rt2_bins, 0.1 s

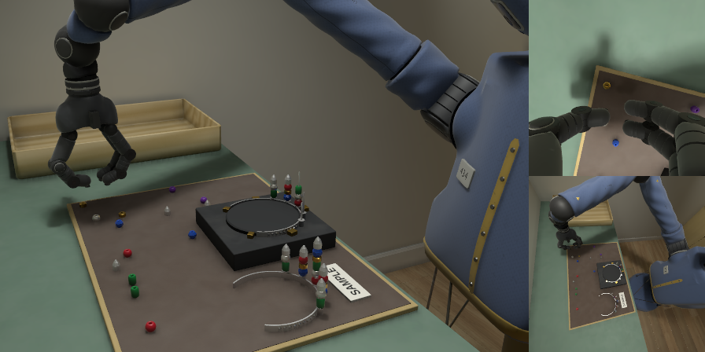R 868 -186 847, -1 1 -100, -92 -40 1, 17, tips 0 -21 158, 15 19 160, -15 19 160. Base. Camera 767 856 1262, -20 -91 -37, -98 22 0

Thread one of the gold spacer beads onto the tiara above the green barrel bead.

0 134 125 120 128 128 128 226 128 128 128 128 128 128 128 128 128 128 128 128
